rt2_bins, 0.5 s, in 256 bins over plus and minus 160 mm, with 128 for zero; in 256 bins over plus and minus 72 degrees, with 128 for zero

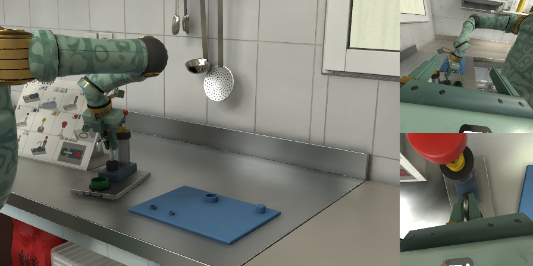R 488 -75 129, 38 9 -92, 25 -97 0, 11. L 399 148 351, -5 -100 -7, -99 6 -12, 110. Base. Camera -638 -1153 546, 80 54 -24, 56 -83 1

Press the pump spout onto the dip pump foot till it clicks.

0 129 128 118 128 128 128 255 128 128 128 128 128 128 0 128 128 128
